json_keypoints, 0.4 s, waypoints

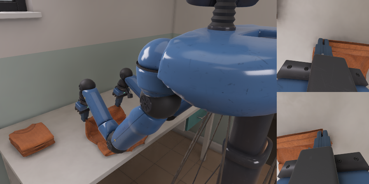R 647 -124 900, 30 4 -95, 0 -100 -4, 3. L 647 122 901, 31 -3 -95, 0 -100 3, 3. Base. Camera -216 633 1484, 62 -68 -40, -73 -68 2
{"right": {"points": [610.4, -129.2, 1014.7, 647.0, -113.2, 900.9, 647.0, -135.7, 900.0]}, "left": {"points": [609.8, 125.7, 1014.6, 646.6, 110.4, 900.9, 646.7, 133.7, 900.2]}, "base": [0.0, 0.0, 0.000]}

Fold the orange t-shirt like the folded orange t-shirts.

{"right": {"points": [651.2, -127.5, 969.3, 668.2, -115.3, 850.7, 668.2, -135.3, 850.3]}, "left": {"points": [650.3, 122.6, 969.2, 667.9, 111.2, 850.6, 667.9, 131.2, 850.4]}, "base": [0.5, 0.4, -0.001]}
